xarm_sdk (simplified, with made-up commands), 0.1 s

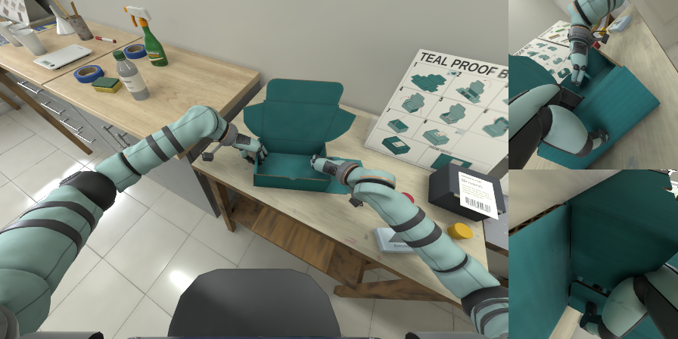R 506 -216 27, 83 -21 -52, 25 97 0, 0, tips 11 29 90, 16 40 90, 5 39 54. L 488 -6 33, -1 -24 -97, 4 97 -24, 4, tips 14 -33 103, 20 -48 105, 5 -49 105. Base. Head 0 48. Camera 141 0 503, 56 0 -83, 0 -100 0
right.set_servo_cartesian([506.1, -216.0, 27.3, -179.9, 58.7, 165.7])
right.set_gripper_position(0)
right.move_thumb(11.1, 28.8, 90.2)
right.move_index(16.5, 40.4, 90.3)
right.move_middle(5.3, 39.1, 54.2)
left.set_servo_cartesian([488.0, -6.2, 33.4, -166.4, 0.2, 177.5])
left.set_gripper_position(37)
left.move_thumb(14.3, -32.6, 102.8)
left.move_index(19.8, -48.0, 104.8)
left.move_middle(5.1, -49.3, 104.7)
base.move(0.0, 0.0, 0.0)
head.move(0.1, 47.9)

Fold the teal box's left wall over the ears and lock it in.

right.set_servo_cartesian([507.6, -217.8, 18.1, -180.1, 60.2, 165.4])
right.move_thumb(16.6, 45.7, 81.1)
right.move_index(19.5, 28.2, 80.7)
right.move_middle(5.2, 38.5, 54.0)
left.set_servo_cartesian([488.9, -5.3, 31.1, -163.4, 0.3, 177.5])
left.set_gripper_position(0)
left.move_thumb(14.3, -50.6, 94.8)
left.move_index(16.8, -33.0, 98.8)
left.move_middle(4.5, -38.1, 98.6)
base.move(0.0, 0.1, 0.0)
